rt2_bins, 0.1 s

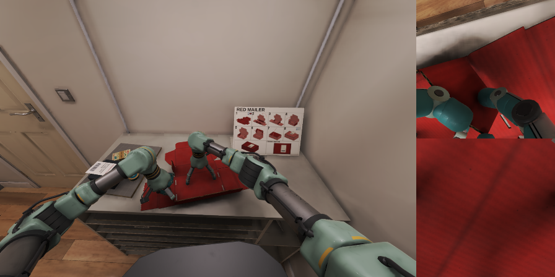R 594 -3 14, 0 0 -100, -99 -13 0, 142, tips 0 -81 147, 71 41 147, -71 42 146. L 470 139 53, 3 -23 -97, -13 96 -23, 10, tips 0 0 146, 17 -11 109, -17 -9 109. Base. Camera 110 -7 634, 79 -7 -61, -9 -100 0

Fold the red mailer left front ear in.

0 128 128 128 128 128 128 17 128 128 128 128 128 128 128 128 128 131 145 127 118 128 128 236 128 128 128 128 128 128 128 128 128 128 128 128
